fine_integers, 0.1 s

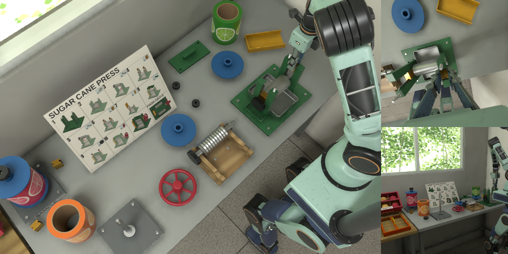R 387 -181 956, -2 0 -100, 7 -100 0, 19. Base. Camera 73 539 1982, 32 -25 -91, -64 -77 -1
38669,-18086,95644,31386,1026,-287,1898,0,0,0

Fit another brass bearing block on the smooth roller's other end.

38621,-18095,95383,31385,1017,-281,1018,0,0,0
